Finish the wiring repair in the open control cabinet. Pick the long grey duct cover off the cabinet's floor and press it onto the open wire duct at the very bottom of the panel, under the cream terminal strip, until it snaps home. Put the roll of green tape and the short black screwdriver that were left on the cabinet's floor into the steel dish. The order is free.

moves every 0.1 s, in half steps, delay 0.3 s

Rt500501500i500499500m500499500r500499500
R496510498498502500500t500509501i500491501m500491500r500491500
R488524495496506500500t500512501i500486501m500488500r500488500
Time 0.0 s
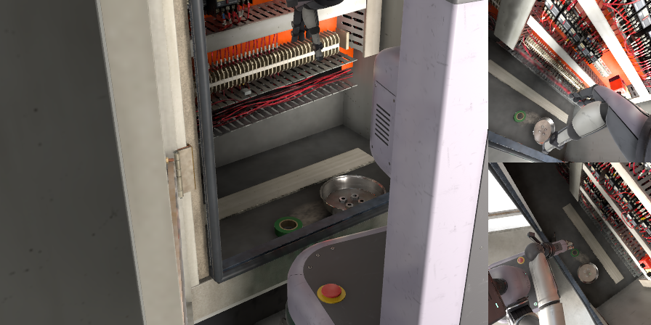C531 R519621554500600500468500595081t513490603i518589604m503590605r489590602e599560550

R478550491492512500500t500514501i500487501m500488500r500489500
R465574486488518503500t500503500i500499500m500499500
R457596482484522503500t500516500i500493500m500496500r500494500
R451610478482526503500t500503500i500497500m500496500r500497500
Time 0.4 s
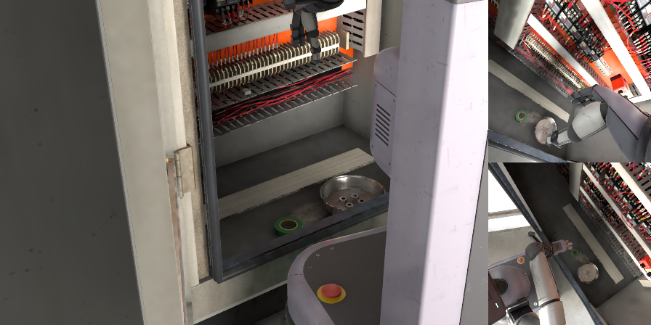C531 R518624554500600498470501595066t513500605i518577606m503580605r489580602e598561551

R449618478482528503500t500502500r500497500
R447620477482528503500t500506499i500496500m500497500
R447620479482528503500t500498500i500500499m500498500
R447620477480528503500
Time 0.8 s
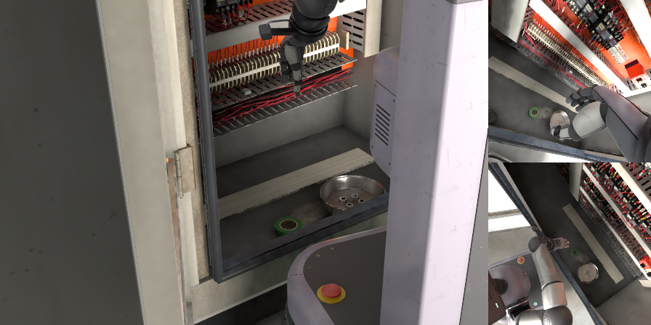C531 R511640551498599489483510598051t513509605i518572606m503574605r490574602e585563553

R449618476480530503500i500502500m500499500
R449618476480530505500
R449618476482528505500e424592512
R449620478482528505500e437618525
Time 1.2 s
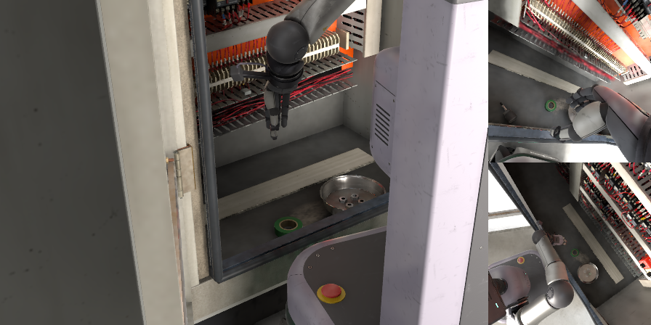C531 R502661546494598479499521598051t512508605i518571605m503572605r490572602e567572555

R451614478482526503500e451634530
R453608480484526503500e465640528
R461588482486522503500e477622517
R471568485490516502500e484600509
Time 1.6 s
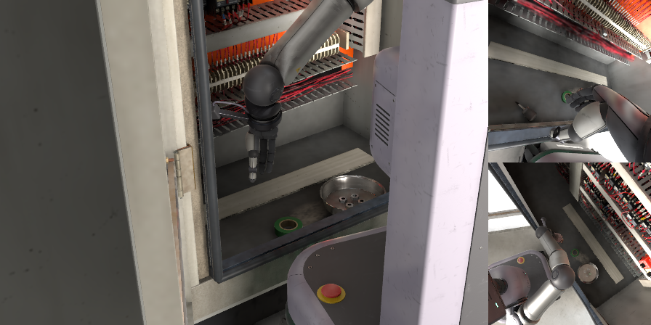C531 R493681542487594470515532593052t512507605i518572605m503572605r490572602e554588557

R484542491494510502500e496564506
R492520496
hold
hold
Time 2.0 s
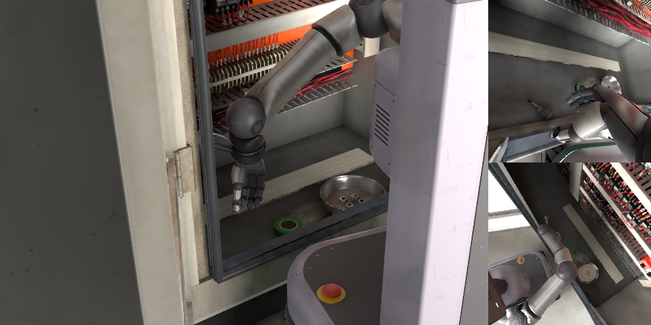C531 R486696539483592464526540588052t512507605i518572605m503572605r490572602e549610561

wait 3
R500504500
R500518500e500518500
R500536500e502538500
R500554500e500554500
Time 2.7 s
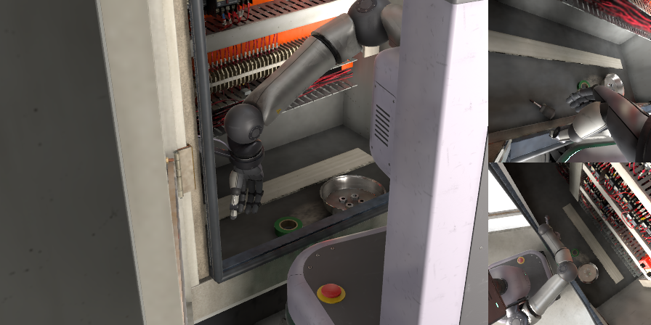C531 R485698539481591464527540587052t512507605i518572605m503572605r490572602e549614561

R500562500e500562500
R500566500e500564500
R500562498e500562500
R500552498e500554500
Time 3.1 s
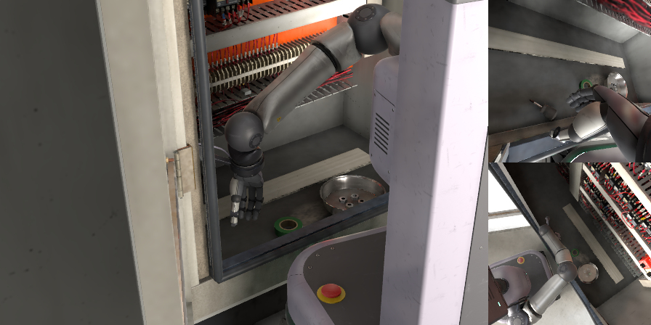C531 R485703539482591464527540587052t512507605i518572605m503572605r490572602e548619561

R500534498e504538500
hold
hold
hold
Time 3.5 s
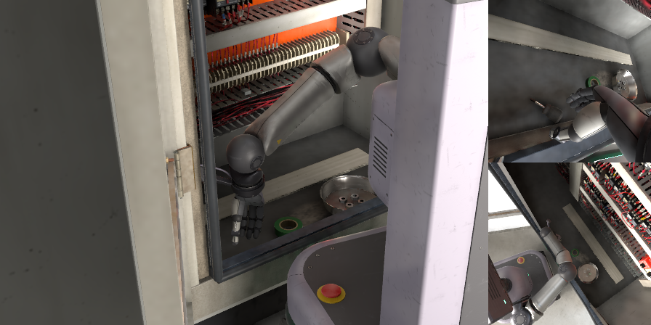C531 R485714539482591463527540587052t512507605i518572605m503572605r490572602e548629561

hold
R500500500
hold
R500506500
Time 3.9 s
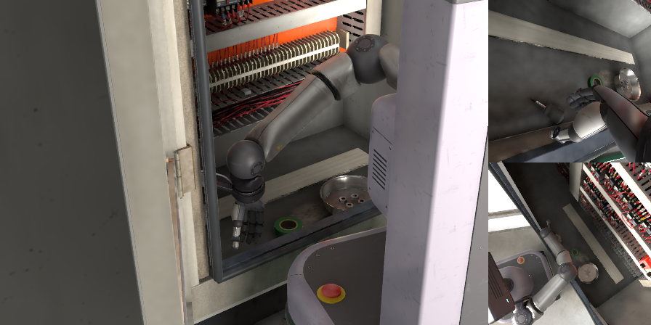C531 R485716539481591464527540587052t512507605i518572605m503572605r490572602e549632561

R502520502
R502538502
R502550502
R500554500
R500550500e520596509
R500544500e525594511
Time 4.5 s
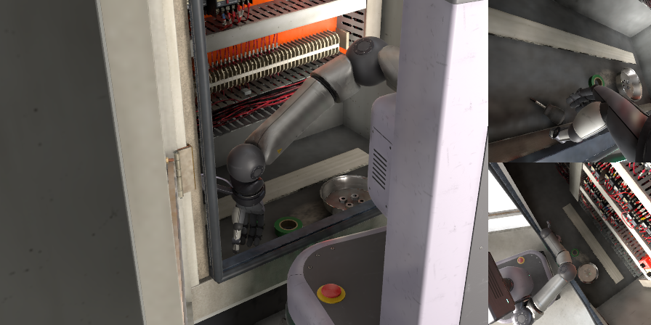C531 R486719539482591464527540587052t512507605i518572605m503572605r490572602e548634561

R502540502e522576507
R502530502
hold
hold
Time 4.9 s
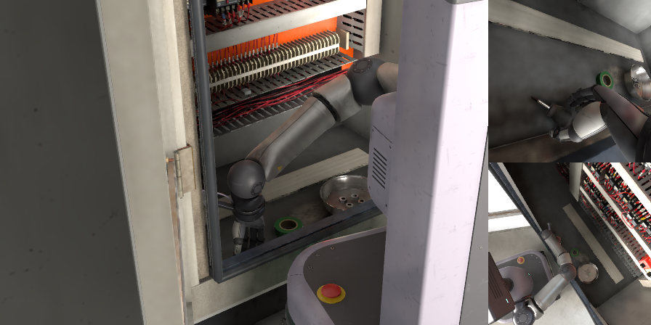C531 R486727539482591463527541587052t512507605i518572605m503572605r490572602e550646561

hold
hold
Rt500507500i500492500m500492500r500492500
R500500500t500511500i500489500m500488500r500488500
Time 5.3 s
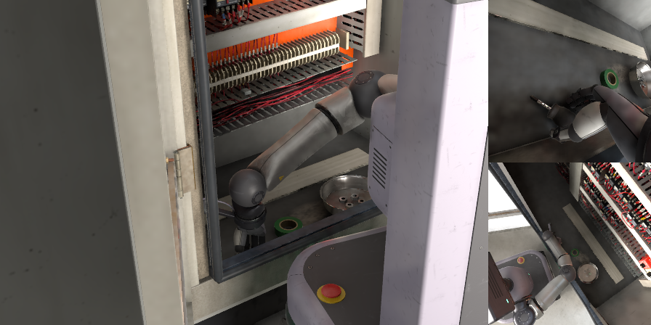C531 R486731539482591464527540587052t512507605i518572605m503572605r490572602e550650561

Ri500489500m500489500r500489500
Rt500503500i500494500r500495500
Rt500504500r500497500
Rt500504499i500497499
Rt501513497i500492498m500496499
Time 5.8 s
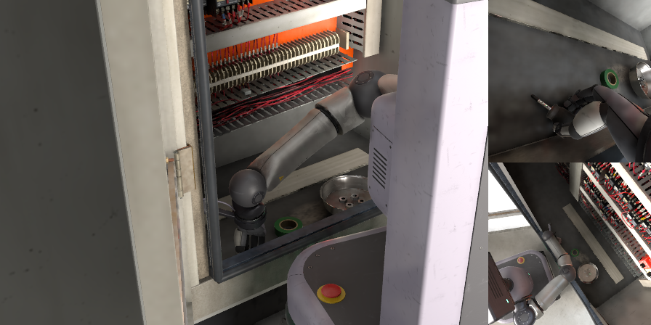C531 R486731539482591464527540587032t513516605i518560606m503561606r490561602e550650561

Rt501509498i500494499r500493500
R500500500t500505499i500497500
R500502500t500505499m500495499r500498499
Rt499506499m500497499r500498499
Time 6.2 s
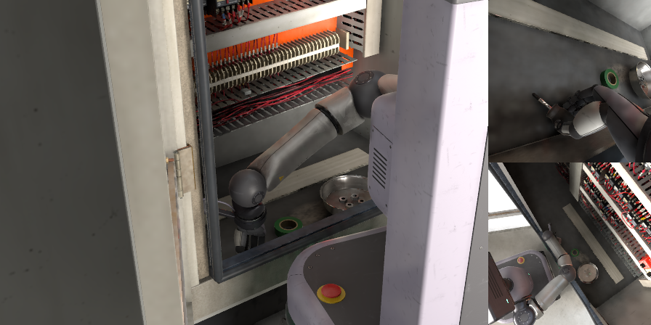C531 R486731539481591464527540587024t513521604i518555605m503559606r490559602e550650561

Ri500498500
Rt499505499i500499500r501500500
R500502498t499504499m500498500
Rt499503500m500499500
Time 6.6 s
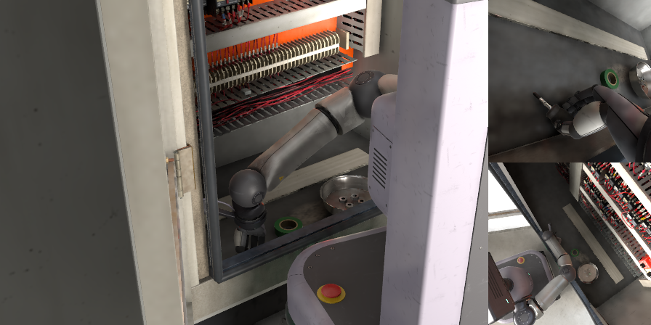C531 R486731539481591464527540587023t513520604i518554605m503557605r490556602e550650561

Rt499502500i500501500
R500494500r499500500
R498480500
R498454504
R500426508t500502500i500503500m500501500r500503500
R517418521502496500500t500499500m500502500
R542426538508490500500i500503500
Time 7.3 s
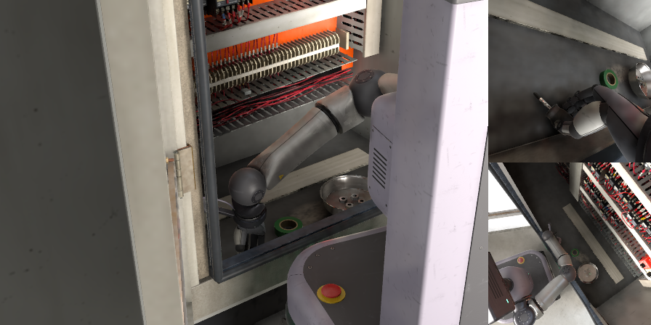C531 R486730539481591463527540587023t512521604i518555605m503557605r489556602e550649561

R569450555512486499500
R587474566516482499500
R596492571516480499500
R600500571518480497500
